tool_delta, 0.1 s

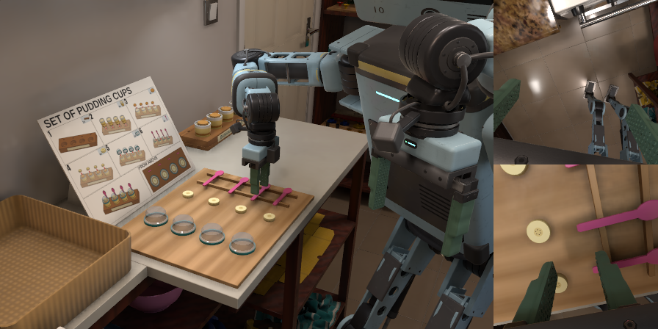R 46 625 1195, 0 100 1, 48 -1 88, 41. L 209 335 557, 0 100 0, -51 0 86, 110. Base. Camera 1560, 1 43 90, 100 -2 0

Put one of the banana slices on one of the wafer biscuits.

R462474504500500500500 B500500500
